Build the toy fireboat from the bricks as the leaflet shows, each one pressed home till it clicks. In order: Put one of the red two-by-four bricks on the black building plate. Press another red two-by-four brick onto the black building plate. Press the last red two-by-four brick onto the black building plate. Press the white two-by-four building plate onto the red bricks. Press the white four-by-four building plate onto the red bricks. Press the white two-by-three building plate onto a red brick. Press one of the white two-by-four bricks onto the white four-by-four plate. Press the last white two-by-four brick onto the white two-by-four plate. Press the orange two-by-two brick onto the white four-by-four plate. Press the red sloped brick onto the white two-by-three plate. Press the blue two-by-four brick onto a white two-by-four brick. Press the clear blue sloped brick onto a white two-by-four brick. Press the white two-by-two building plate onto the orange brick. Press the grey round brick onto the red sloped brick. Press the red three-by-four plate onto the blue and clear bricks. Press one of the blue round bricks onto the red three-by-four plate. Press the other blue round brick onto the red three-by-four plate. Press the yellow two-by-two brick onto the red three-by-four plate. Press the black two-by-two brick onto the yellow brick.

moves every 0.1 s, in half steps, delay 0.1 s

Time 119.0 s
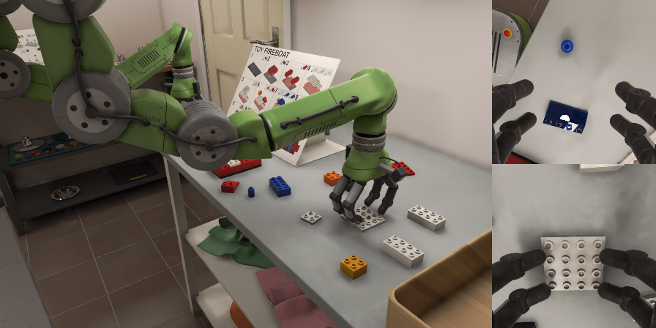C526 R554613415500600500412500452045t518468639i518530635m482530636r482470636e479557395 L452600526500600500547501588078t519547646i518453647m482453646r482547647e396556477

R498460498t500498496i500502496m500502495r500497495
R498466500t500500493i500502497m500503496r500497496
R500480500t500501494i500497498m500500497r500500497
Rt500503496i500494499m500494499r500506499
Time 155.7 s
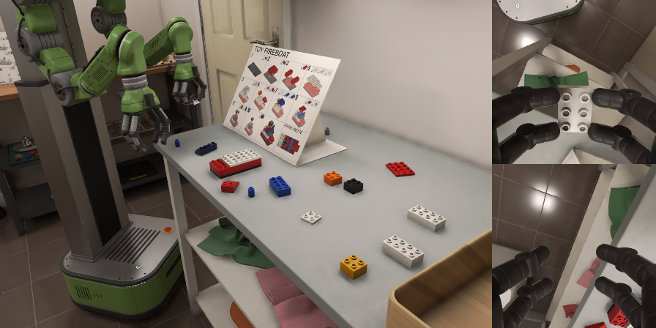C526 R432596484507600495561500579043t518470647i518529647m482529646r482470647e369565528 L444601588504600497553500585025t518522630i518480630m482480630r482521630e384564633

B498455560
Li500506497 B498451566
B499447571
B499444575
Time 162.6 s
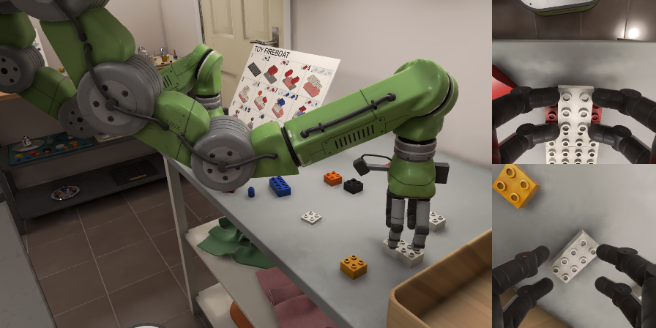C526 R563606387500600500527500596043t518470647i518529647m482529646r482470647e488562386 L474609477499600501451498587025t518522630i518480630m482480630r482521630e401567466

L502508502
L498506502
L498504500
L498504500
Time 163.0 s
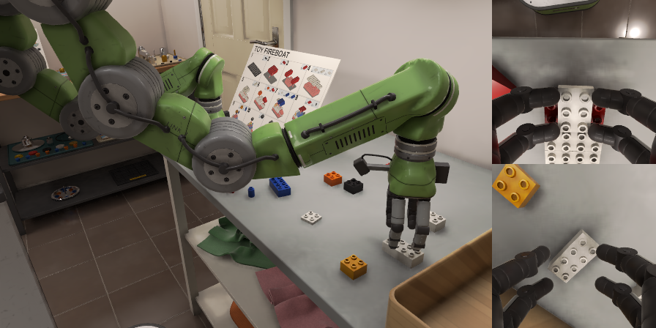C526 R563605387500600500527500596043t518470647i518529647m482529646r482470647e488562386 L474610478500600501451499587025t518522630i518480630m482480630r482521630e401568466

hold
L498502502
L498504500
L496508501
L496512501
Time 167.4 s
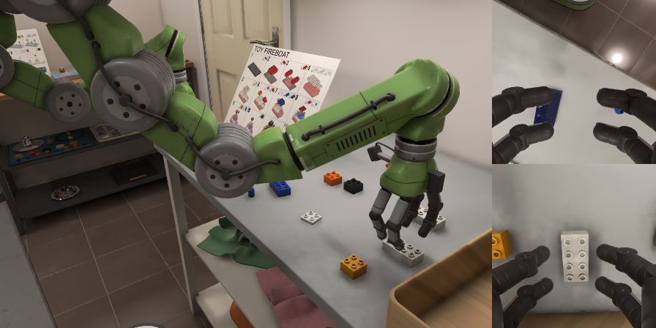C526 R563605387500600501587500550043t518470647i518529647m482529646r482470647e489565386 L449600513500600500416500554036t518526630i518474631m482474630r482526631e389559470

R498498500
hold
R500504500
R504514497500498500500
R504522497
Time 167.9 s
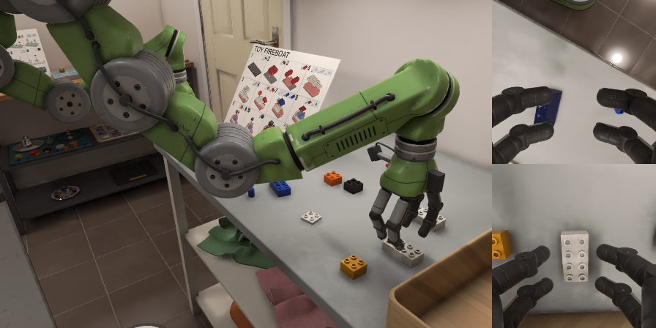C526 R563606387500600500587500550043t518470647i518529647m482529646r482470647e489565386 L449600513500600500416500554036t518526630i518474631m482474630r482526631e389559470

R500524498
R498520498
R498516498
R498512500t500506500i500494500m500495500r500506500
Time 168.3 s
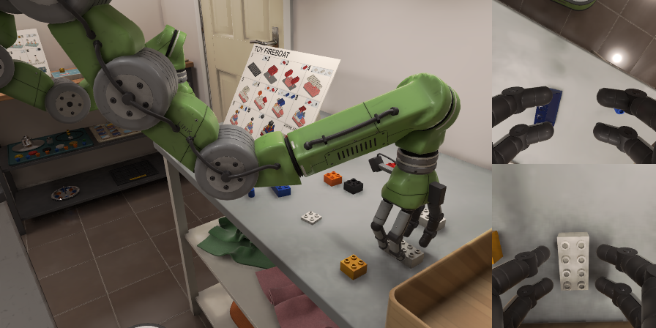C526 R564611386499600501586500550043t518470647i518529647m482529646r482470647e489565386 L449600513500600500416500554036t518526630i518474631m482474630r482526631e389559470

R496508501t500511500i500489500m500489500r500511500
R496504501t500503499i500495499m500495499r500505499
Rt500511497i500483495m500483495r500517495
Rt500504499i500494499m500495499r500506499
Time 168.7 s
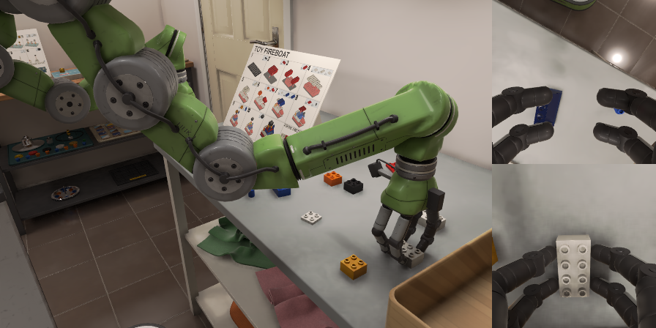C526 R564613386500600501586500551029t518477647i518523647m482523646r482477647e488566386 L449600513500600500416500554036t518526630i518474631m482474630r482526631e389559470

Rt500514496i500482494m500482494r500519494
Rt500522491i500470487m500470487r500530487
Rt500525489i500465483m500465483r500534483
Rm500466483
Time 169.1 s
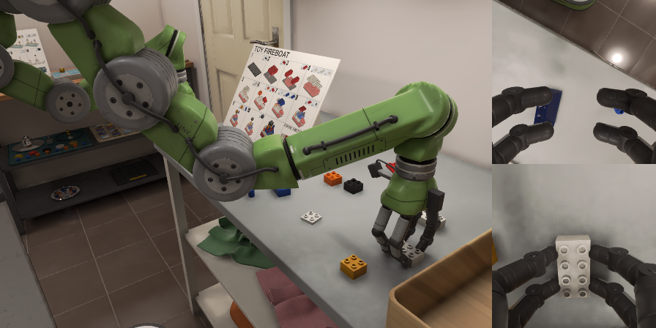C526 R563614386500600501586500551025t518479646i518521646m482521646r482479646e488566386 L449600513500600500416500554036t518526630i518474631m482474630r482526631e389559470

hold
R498494500
R498486500
R498474500
R498462500
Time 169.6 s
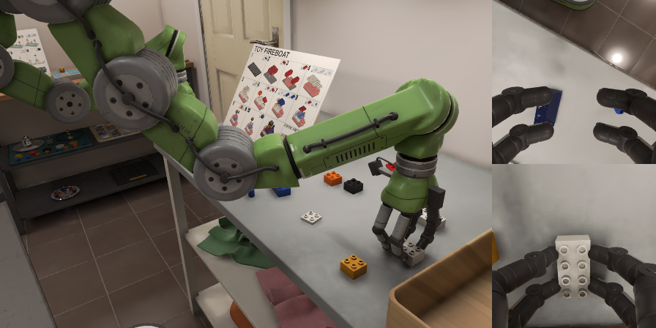C526 R564612386500600500586500550025t518479646i518520646m482520646r482479646e488566386 L449600513500600500416500554036t518526630i518474631m482474630r482526631e389559470

R498458500
R498464500
R498476500
hold
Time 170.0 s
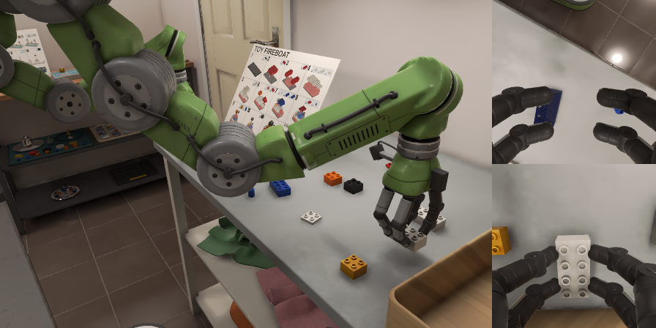C526 R564604386500600501586500551025t518479646i518520646m482520646r482479646e490564386 L449600513500600500416500554036t518526630i518474631m482474630r482526631e389559470

hold
R498498500
hold
R491496507498492500500
R479494524498478500500
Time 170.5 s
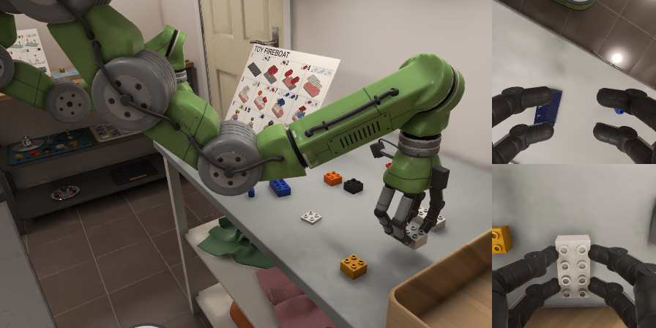C526 R564604386500600501586500550025t518479646i518520646m482520646r482479646e490564386 L449600513500600500416500554036t518526630i518474631m482474630r482526631e389559470

R468494540500466500500
R458494551500454500500
R453494560500446500500
R451494562500446500500
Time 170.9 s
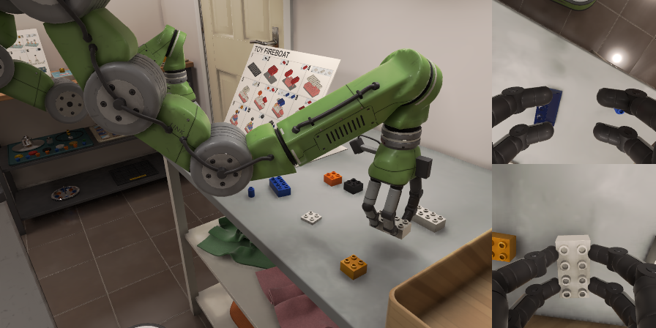C526 R558603394500600500571500570025t518479646i518520646m482520646r482479646e485565389 L449600513500600500416500554036t518526630i518474631m482474630r482526631e389559470

R453496560500446502500
R455496560500446502500
R453496560502446502500
R453498560502446502500
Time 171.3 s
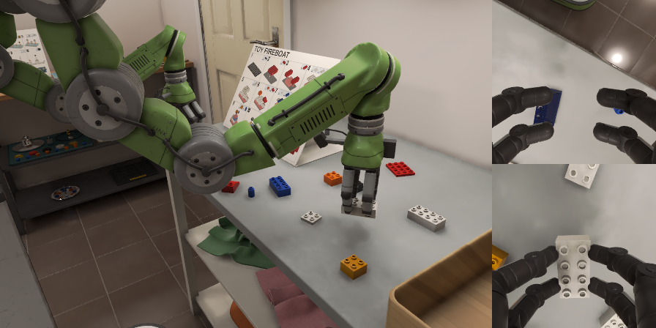C526 R548602408500600499536501593025t518479646i518520646m482520646r482479646e477567393 L449600513500600500416500554036t518526630i518474631m482474630r482526631e389559470

R453498560500446502500
R453498560500446502500
R453498560500446500500
R455498560502446500500
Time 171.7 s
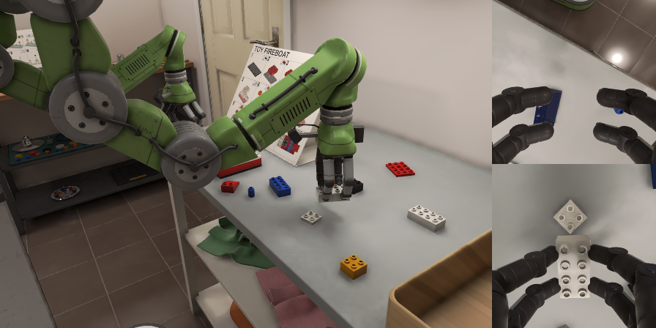C526 R538602421499600500495500600025t518479646i518520646m482520646r482479646e471566396 L449600513500600500416500554036t518526630i518474631m482474630r482526631e389559470

R455498560502446502500
R453498560500446502500
R453498560500446502500
R453498560500446500500
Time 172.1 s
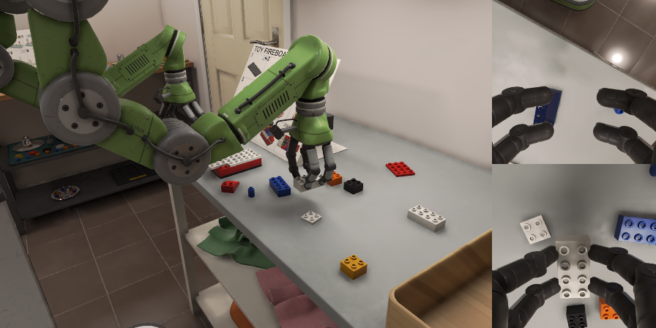C526 R528601435499600499455500589025t518479646i518520646m482520646r482479646e466565399 L449600514500600500416500554036t518526630i518474631m482474630r482526631e389559470

R453498558500446500500
R453498560502446502500
R455498560502446502500
R455498558500446502500
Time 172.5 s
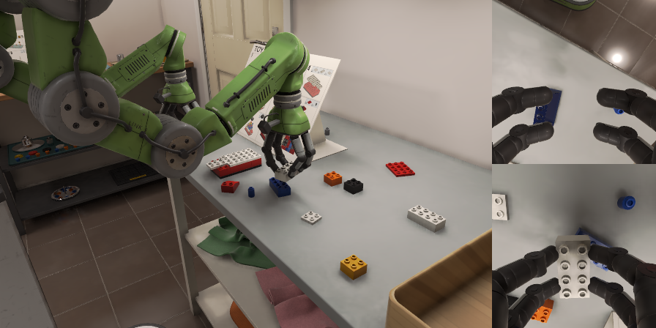C526 R518601449499600499422500563025t518479646i518520646m482520646r482479646e462564403 L449600514500600500416500554036t518526630i518474631m482474630r482526631e389559470

R453498560500446502500
R455498560502446500500
R455498558502446500500
R453498558502448500500
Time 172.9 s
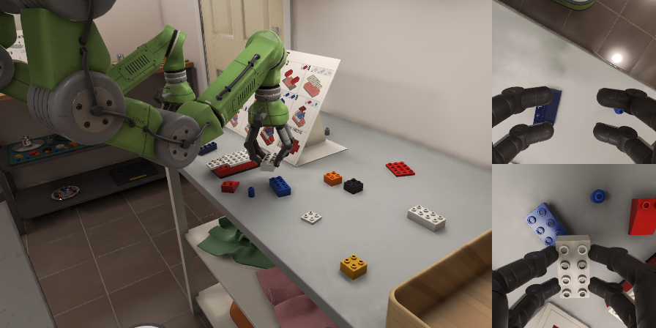C526 R508601462499600498403500525025t518479646i518520646m482520646r482479646e461562408 L449600514500600500416500554036t518526630i518474631m482474630r482526631e389559470

R453498560502448500500
R455498558500446502500
R456498556500448502500
R458498553502452500500
